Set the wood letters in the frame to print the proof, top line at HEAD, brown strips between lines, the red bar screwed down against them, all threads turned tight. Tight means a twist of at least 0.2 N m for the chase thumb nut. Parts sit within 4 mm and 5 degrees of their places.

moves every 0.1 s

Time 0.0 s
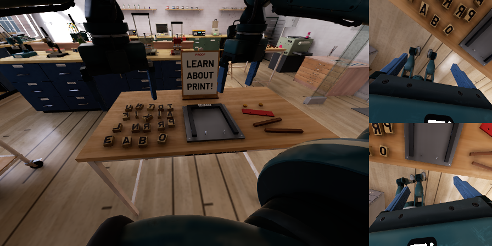C540 R541538342500600501589499546110e601497298 L466538317500600500589500546110e417496262 E473540

hold
R500498500 L500498500
R500492500e500492500 L500492500e500492500
R500484500e500483500 L500484500e500483500
R500478500e500478500 L500478500e500479500
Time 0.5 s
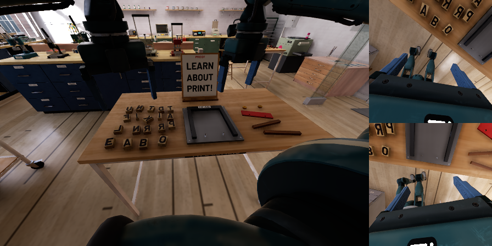C540 R541538342500600501589499546110e601498298 L466537317500600500589500546110e417497262 E473540

R500474500e499477500 L500474500e501478500
R500475500e499478500 L500475500e501478500
R500478500e500479500 L500478500e501478499
R500481500e500480500 L500481500e500480500
R500482500e500480500 L500482500e499481500
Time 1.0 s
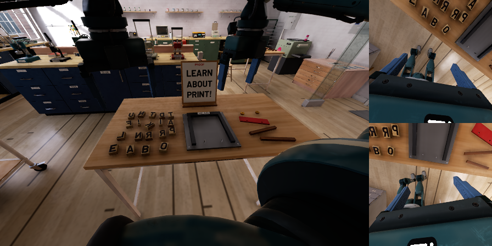C540 R541537342500600501589499546110e601497298 L466536317500600500589500545110e417497262 E473540

R500480500e500480500 L500480500e500480500
R500480500e500480500 L500480500e500480500
R500484500e501482501 L500484500e499482500
R500492500e502488501 L500492500e498487501
hold
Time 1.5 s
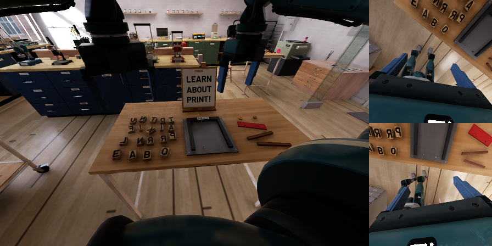C540 R541539342500600501589499546110e601497298 L466538317500600500589500545110e417497262 E473540

hold
hold
hold
hold
B501499499
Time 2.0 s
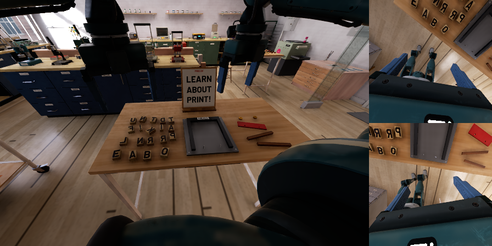C540 R541539342500600501589499546110e601497298 L466538317500600500589500546110e417497262 E473540

B504495495
B509489489
B514484484
B517480480
B520476476
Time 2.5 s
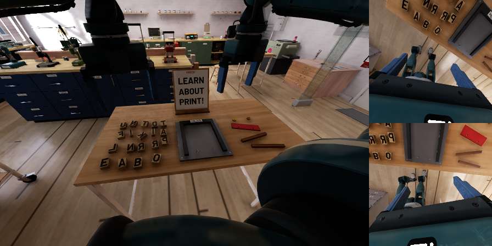C540 R541539342500600501589499546110e601497298 L466538317500600500589500546110e417497262 E473540

B523472472
B526468469
B528466466
B529464464
B530463463
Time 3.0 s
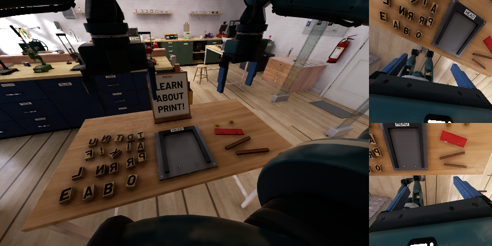C540 R541539342500600501589499546110e601497298 L466538317500600500589500546110e417497262 E473540

B530463464
B530464464
B529465465
B527467467
B524470470
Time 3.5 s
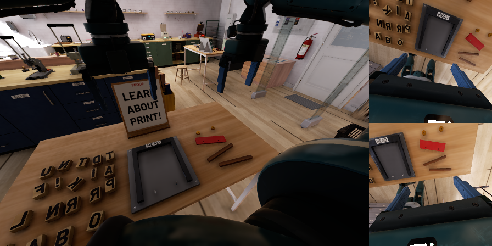C540 R541539342500600501589500546110e599497297 L466538317500600500589500546110e415497259 E473540

B522473473
B519477476
B516481481
B512486486
B508491491
